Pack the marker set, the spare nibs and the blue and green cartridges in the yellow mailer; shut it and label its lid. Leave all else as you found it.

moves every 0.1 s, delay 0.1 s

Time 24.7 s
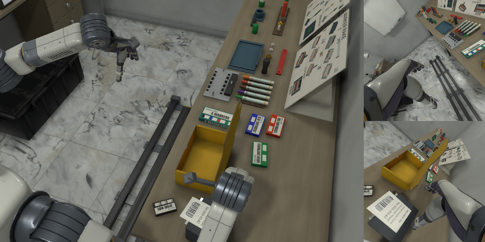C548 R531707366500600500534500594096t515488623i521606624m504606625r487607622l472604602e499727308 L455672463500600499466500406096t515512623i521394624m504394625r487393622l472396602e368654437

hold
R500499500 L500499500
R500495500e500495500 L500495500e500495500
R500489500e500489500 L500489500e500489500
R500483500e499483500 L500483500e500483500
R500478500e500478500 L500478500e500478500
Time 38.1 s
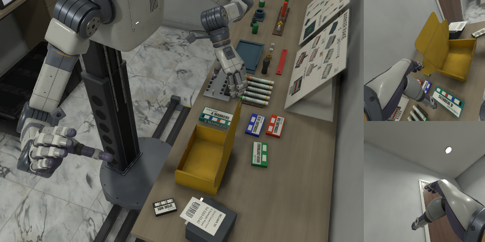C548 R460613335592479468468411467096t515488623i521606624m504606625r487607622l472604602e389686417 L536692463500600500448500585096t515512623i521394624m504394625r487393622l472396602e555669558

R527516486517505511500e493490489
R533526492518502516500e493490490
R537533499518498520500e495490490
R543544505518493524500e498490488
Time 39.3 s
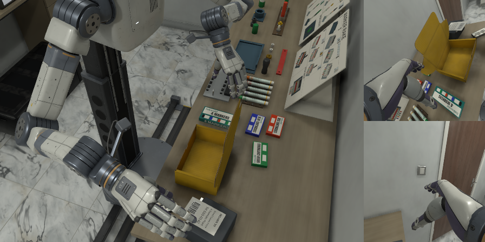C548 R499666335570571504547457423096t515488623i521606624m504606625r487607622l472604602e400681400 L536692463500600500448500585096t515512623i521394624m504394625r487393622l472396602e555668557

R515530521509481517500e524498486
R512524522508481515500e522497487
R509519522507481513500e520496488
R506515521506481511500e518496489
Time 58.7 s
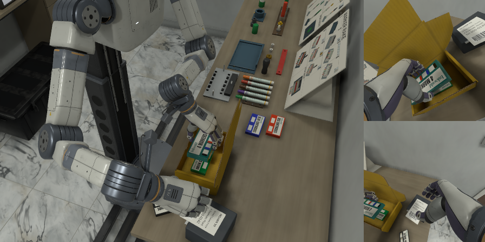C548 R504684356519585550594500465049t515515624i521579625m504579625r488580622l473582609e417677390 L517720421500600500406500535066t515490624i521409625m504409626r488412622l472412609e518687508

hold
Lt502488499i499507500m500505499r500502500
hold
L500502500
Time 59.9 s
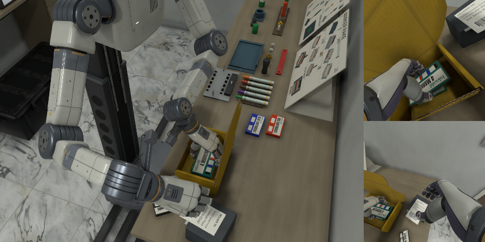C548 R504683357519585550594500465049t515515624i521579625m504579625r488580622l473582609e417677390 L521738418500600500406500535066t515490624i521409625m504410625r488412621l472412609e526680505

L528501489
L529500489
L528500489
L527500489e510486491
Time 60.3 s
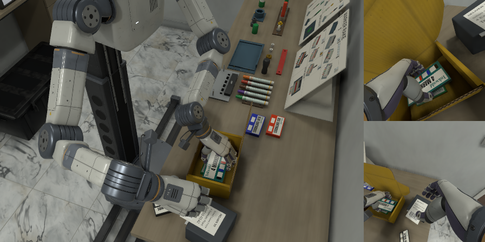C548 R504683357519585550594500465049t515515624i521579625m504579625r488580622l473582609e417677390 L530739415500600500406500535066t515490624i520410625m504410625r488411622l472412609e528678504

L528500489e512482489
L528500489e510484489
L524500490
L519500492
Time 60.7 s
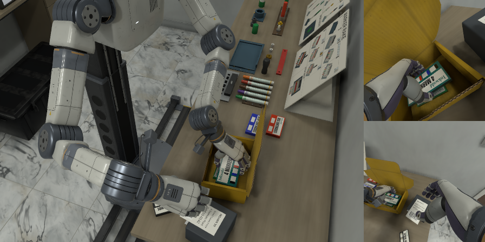C548 R504684357519585550594500465049t515515624i521579625m504579625r488580622l473582609e417677390 L542739410500600500406500535066t515490624i520410625m504410625r488411622l472412609e532672499

L512499496
Lt498487499m501504500
L496500501
L493501503
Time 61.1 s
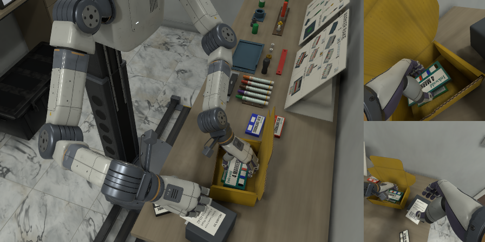C548 R504683357519585550594500465049t515515624i521579625m504579625r488580622l473582609e417677390 L546739408500600500406500535066t515490624i520410625m504410625r488411622l472412609e532671498

L493501503
hold
hold
hold
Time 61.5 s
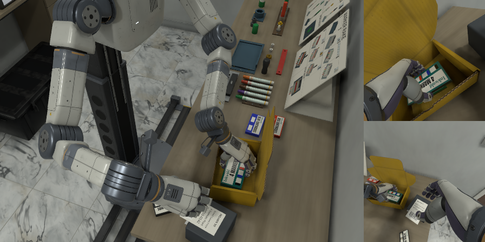C548 R504683357519585550594500465049t515515624i521579625m504579625r488580622l473582609e417677390 L544739409500600500406500535066t513490624i521410625m504410625r488410622l472412609e532672499

L500500498500494500500t501487499i500506501m500504500r500503500
L500501496500489500500
L499503495500489500500
L499505497500493500500
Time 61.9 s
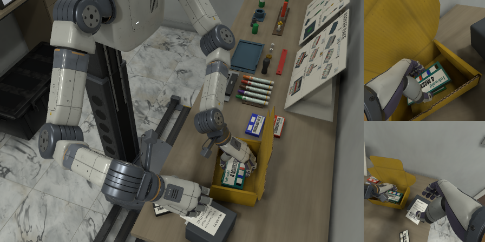C548 R504683357519585550594500465049t515515624i521579625m504579625r488580622l473582609e417677390 L544739408500600500404500526066t514490624i521410626m504410625r488410621l472412609e528671496

Lt502487499
L500504500500498501500
hold
hold
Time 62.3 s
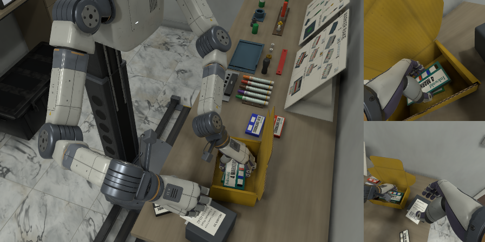C548 R504683357519585549594500465049t515515624i521579625m504579625r488580622l473582609e417677390 L543739408500600500402500522066t514490624i521410626m504410625r488410621l472412609e527671494

hold
R510500496500499500500 L501502500t502493500i500503500m500502500r500502500
R521500493500498500500 Lt501500500i500501500m500501500r500501500
R535500488500496500500 L501501500t500502500i500498500m500498500r500498500l500498500
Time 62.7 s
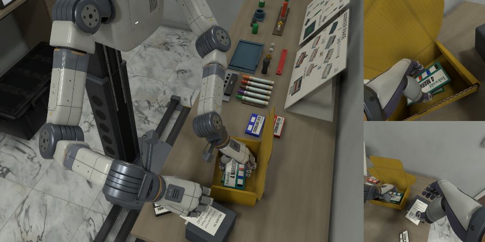C548 R507683356518585550594500466049t515515624i521579625m504579625r488580622l473582609e421676388 L543739408500600500402500522067t514491624i521409626m504410625r488410621l472412609e527671494

R543501485500495500500 L500499500t500504500i500496500m500495500r500495500l500496499
R547500483500495500500 L500489500t500513500i500489500m500489500r500489500l500491496
R547500484500495500500 L500476500t501516500i500491500m500490500l500490496e515488501
R546499484499495500500 L500459500t501511500i500495500m500495500e524480501
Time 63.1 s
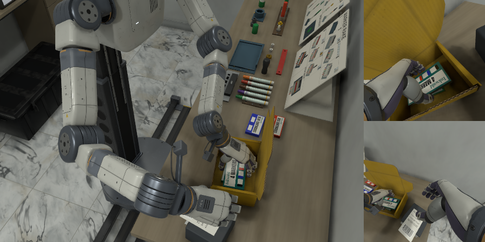C548 R524684350514584552596500473049t515515624i521579625m504579625r488580622l473582609e439670383 L543736408500600500402500521089t514503625i521399626m504400625r488401622l472405607e529670495

R543499486499496500500 L500450503500501500500i500501500e527479504
R533500489499497500500 L499454516500507500500e532487519
R522500493500498500500 L498465531500513500500
R510500497 L497481546501519500500
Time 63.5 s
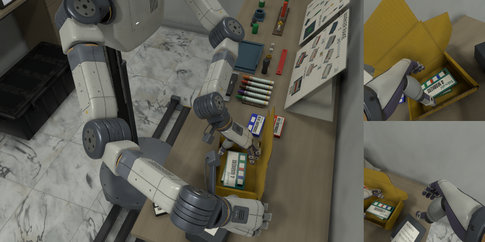C548 R538684345511585552598500478049t515515624i521579625m504579625r488580622l473582609e454661381 L543719413500600500404500529092t515507624i521400626m504399625r488399621l472401605e541664501

L496492555501522500500
R500500500 L495499559501524501500
L495501560500525501500
L495502559500525501500
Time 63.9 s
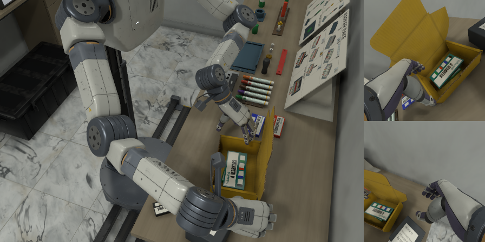C548 R539683345511585552598500478049t515515624i521579625m504579625r488580622l473582609e455660381 L542716434500600500418501557092t515507624i521400626m504399625r488399621l472401605e554665526

L495502559501525500500
L496501559501526500500
L499500557501527501500
L506500548500530501500
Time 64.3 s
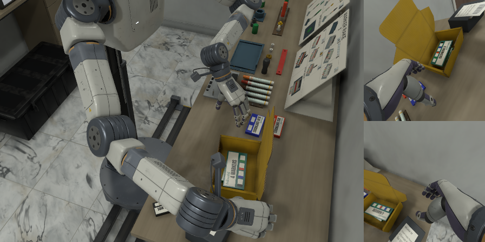C548 R539683345511585552598500478049t515515624i521579625m504579625r488580622l473582609e455660381 L540716457501600500442500582092t515507624i521400626m504399625r488399621l472401605e561660554

L515500537500532501500e509462553
L524500522501534501500
L531499510501533501500
L533499502500531501500
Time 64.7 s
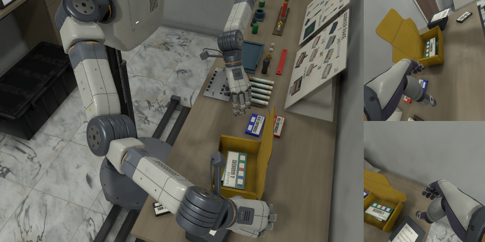C548 R539683345511585552598500478049t515515624i521579625m504579625r488580622l473582609e455660381 L548716468500600501483499599092t515507624i521400626m504399625r488399621l472401605e565645569

L532498500499528500500
L530499499500526500500
L529499500500525500500
L527500499500524500500
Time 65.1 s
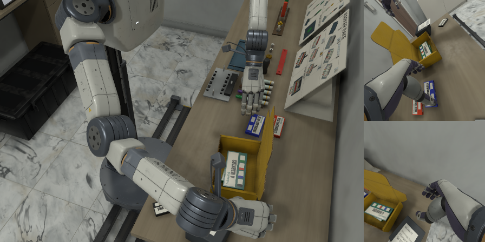C548 R539683345511585552598500478049t515515624i521579625m504579625r488580622l473582609e455660381 L560716468500600501519499598092t515507624i521400626m504399625r488399621l472401605e568633565

L524506499499520500500
L519514498499513500500
L513515499500507500500
hold
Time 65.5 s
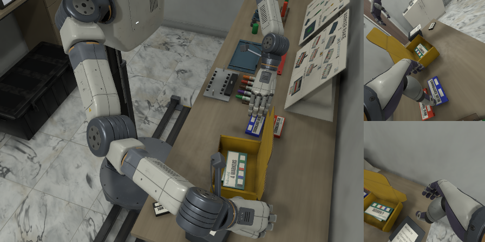C548 R539683345511585552598500478049t515515624i521579625m504579625r488580622l473582609e455660381 L568720467500600500538500593092t515507624i521400626m504399625r488399621l472401605e568638562

hold
L499500500
hold
L500503500t501507498i500492497m500491499r500491499l500493495
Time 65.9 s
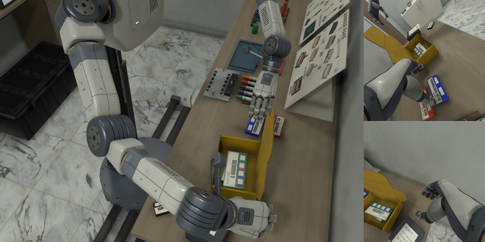C548 R539683345511585552598500478049t515515624i521579625m504579625r488580622l473582609e455660381 L568720467500600500538500592092t515507624i521400626m504399625r488399621l472401605e568638562

L500513499t500516493i500484492m500484494r500486495l500486491
L500524499r500487495
L500536499500501500500i500490495r500491495
L500542500l500496497
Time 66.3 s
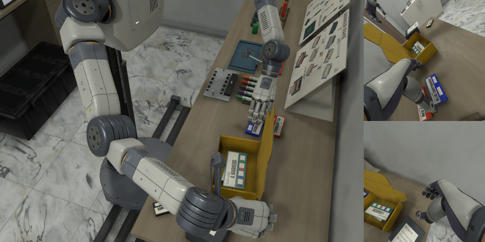C548 R539683345511585552598500478049t515515624i521579625m504579625r488580622l473582609e455660381 L568728467500600500539500592096t515522618i521385618m504384620r488385617l472388597e567643560

L499542500l500498498
L500537500
L500528500
L500519500e497510494
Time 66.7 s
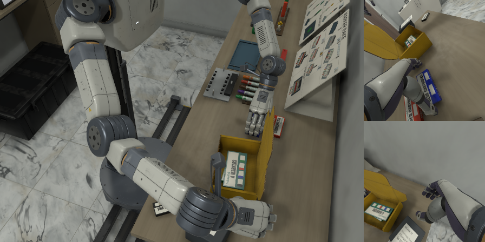C548 R539683345511585552598500478049t515515624i521579625m504579625r488580622l473582609e455660381 L568743467500600500539500592096t515523618i521383618m504383619r488383615l473388597e564653556

L500509500
hold
hold
hold
Lt500493504i500510506m500508505r500508505l499513508
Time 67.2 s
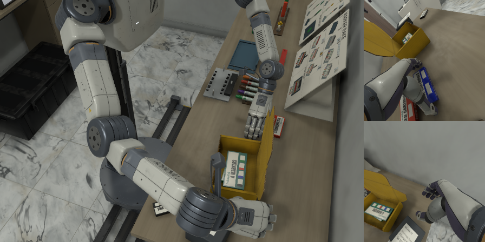C548 R539683345511585552598500478049t515515624i521579625m504579625r488580622l473582609e455660381 L568745467500600500539500592096t515523618i521383618m504383619r488383615l473389597e564654555

Lt500487506i500513507m500512506r500512506l500515509
Lt500486506i500515506m500512505r500512505l500513508
Lt501488504i500515503m500512502r500512502l500505503
Lt501502499i500499500m500511501r500511501l499504502
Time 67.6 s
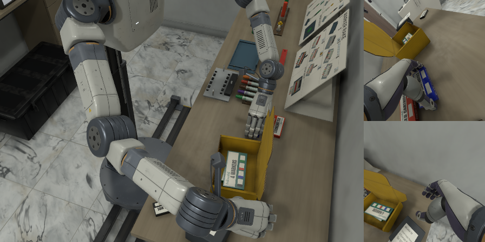C548 R539683345511585552598500478049t515515624i521579625m504579625r488580622l473582609e455660381 L568745467500600500539500592096t515514622i521395624m504393625r488394621l473405607e564654555

L500501500i500496499m500513501r500509501
Lt499496501i500506501m500500501r500502501l500497499
Lt498488504i500511503m500499501r500501500
Lt498481505i500513502m500499500
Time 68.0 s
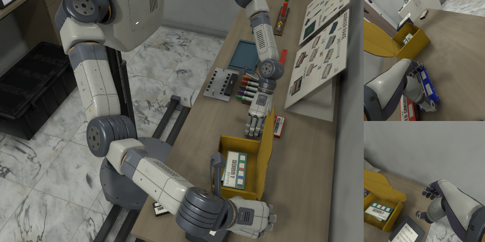C548 R539683345511585552598500478049t515515624i521579625m504579625r488580622l473582609e455660381 L568745467500600500539500592096t516518621i521395624m504400625r487401622l472408608e564654555

Lt500480505i500508501r500502500
Lt501481505i500506501r500503501
L500500500t502482505i499506501
L500498500i499506501
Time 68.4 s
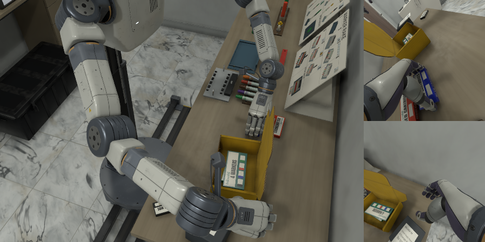C548 R539683345511585552598500478049t515515624i521579625m504579625r488580622l473582609e455660381 L568745467500600500539500592096t514516621i521399626m504400625r487401621l473404607e564654555

L500495500i499506501r500501500
L500489500i500506501m500502501
L501478500
L501467504
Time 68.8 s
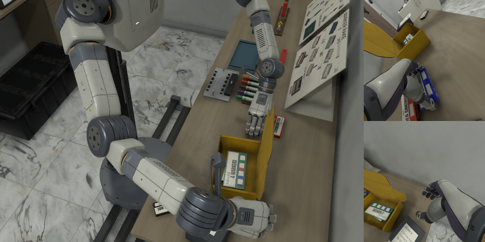C548 R539683345511585552598500478049t515515624i521579625m504579625r488580622l473582609e455660381 L568742467500600500539500592096t515516622i521399626m504400625r487401622l473404607e565651557

L503458512e507472520
L500453520e505468529
L490453522500498500500e503467531
L475460516500496501500e501471527
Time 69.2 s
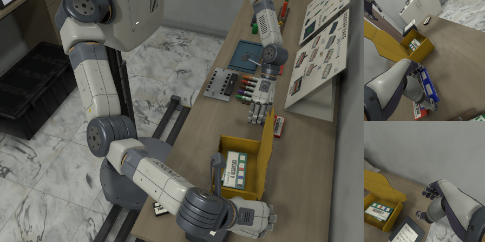C548 R539683345511585552598500478049t515515624i521579625m504579625r488580622l473582609e455660381 L569728471501600500539500592096t515516622i521399626m504400626r487401622l473404607e567643563

L460475499500495501500
L453488481500494501500
L456497463500494500500
L467499451500494500500t500482505i500505501
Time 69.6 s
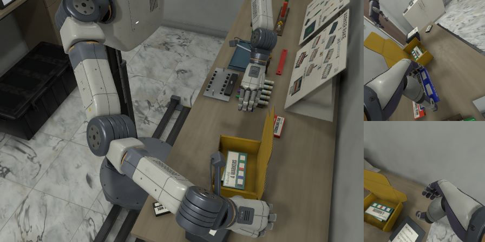C548 R539683345511585552598500478049t515515624i521579625m504579625r488580622l473582609e455660381 L553717471500600500532500595096t515516622i521399626m504400626r487401622l473404607e568634565

L478501444500495501500e505508446
L486502441500496501500
L490502439500497500500
L490502439500497500500
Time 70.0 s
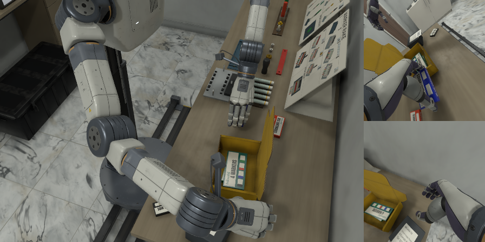C548 R539683345511585552598500478049t515515624i521579625m504579625r488580622l473582609e455660381 L545717449499600500527500596096t515516622i521398625m504400626r487401622l473404607e569638543

L491503439500497499500
L491503440499497499500e486507444
L492506442
L494507448499498500500
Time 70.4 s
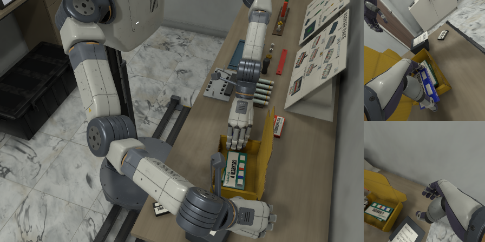C548 R539683345511585552598500478049t515515624i521579625m504579625r488580622l473582609e455660381 L541719425500600500523500597096t515516622i521398625m504400626r487401622l473404607e564641521

L495507460t500481505i499505501
L497505474
L499503488
hold
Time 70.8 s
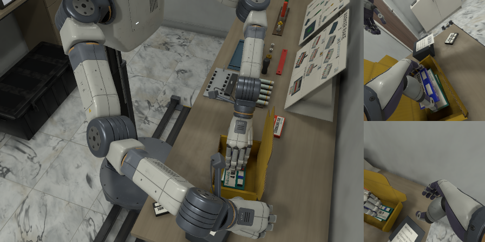C548 R539683345511585552598500478049t515515624i521579625m504579625r488580622l473582609e455660381 L539721411499600500522500598096t515516622i521398625m504400626r487401622l473404607e558645510

hold
hold
R500500500 L501511500
L500522499
